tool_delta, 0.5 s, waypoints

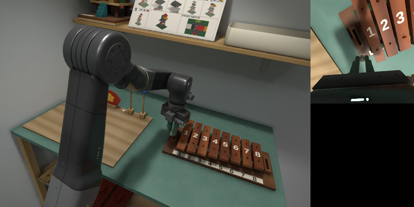R 116 506 623, -1 100 0, 76 1 -65, 16. Base. Camera 606, 5 51 86, 100 -9 0

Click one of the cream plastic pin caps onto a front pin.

R516550495499500461484 B500500500
